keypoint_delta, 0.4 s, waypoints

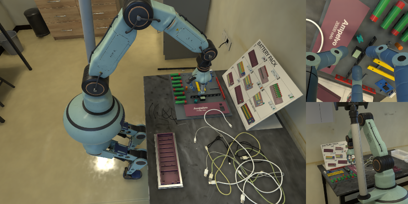R 211 755 700, -1 100 0, -7 0 100, 32, tips 0 -24 147, 21 12 147, -21 12 147. Base. Camera 880, -4 77 64, 100 5 0

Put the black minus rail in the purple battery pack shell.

R514565533502500497502499506i500500501m500500501 B500500500
